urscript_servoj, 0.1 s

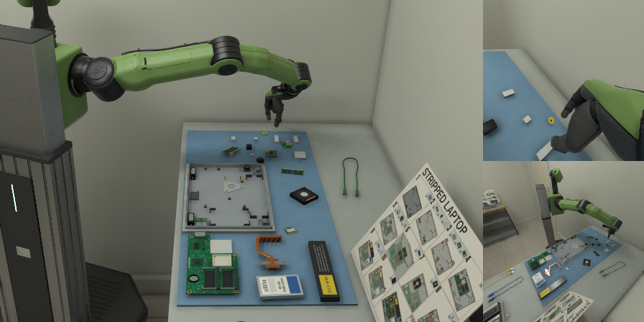R joints -48 115 56 65 81, 463 -554 77, 0 4 -100, 71 71 2, 22, tips 15 21 125, 15 71 126, 7 44 74, -10 40 66. Torso joints 559. Base. Camera -1344 -1039 978, 83 27 -49, 33 -94 4
servoj([-0.8343, 2.0087, 0.9689, 1.1267, 1.4127])
rq_move(197)
set_thumb([0.015, 0.021, 0.125])
set_index([0.015, 0.071, 0.126])
set_middle([0.007, 0.044, 0.074])
set_ring([-0.010, 0.040, 0.066])
set_torso([0.559])
set_base([0.000, 0.000, 0.0000])

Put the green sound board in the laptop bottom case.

servoj([-0.8439, 1.9812, 0.8608, 1.1206, 1.5326])
rq_move(228)
set_thumb([0.015, 0.031, 0.125])
set_index([0.015, 0.066, 0.126])
set_torso([0.557])
